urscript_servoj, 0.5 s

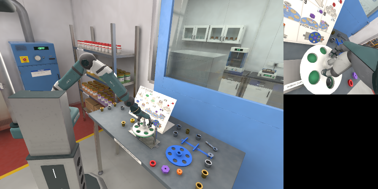R joints 94 36 106 1 1, 32 -590 107, 1 0 -100, -8 -100 0, 57, tips 15 11 124, 22 83 126, 4 83 125. Torso joints 718. Base. Camera -800 -455 729, 91 -12 -40, -11 -99 5
servoj([1.6449, 0.6321, 1.8508, 0.0146, 0.0093])
rq_move(104)
set_thumb([0.015, 0.011, 0.124])
set_index([0.022, 0.083, 0.126])
set_middle([0.004, 0.083, 0.125])
set_torso([0.718])
set_base([0.000, 0.000, 0.0000])

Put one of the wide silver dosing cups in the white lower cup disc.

servoj([1.6452, 0.4710, 1.8241, 0.2019, 0.0090])
set_thumb([0.015, 0.010, 0.124])
set_index([0.022, 0.084, 0.125])
set_middle([0.005, 0.083, 0.125])
